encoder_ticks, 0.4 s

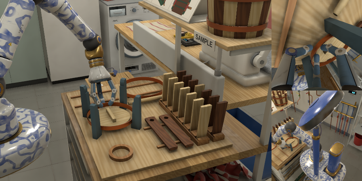R joints -35 34 -8 107 -26 55 136, 457 96 940, 1 -48 -88, 0 -88 48, 26, tips 0 -22 146, 18 11 147, -18 10 146. Torso joints 573. Base. Camera 171 -1031 1565, 31 84 -44, 93 -36 -2
1647,2440,1955,3268,1754,2674,3595,26,0,-22,146,18,11,147,-18,10,146,573,0,0,2048

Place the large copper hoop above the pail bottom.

1636,2414,1969,3260,1719,2674,3527,26,0,-22,147,18,10,147,-18,10,146,573,0,0,2048
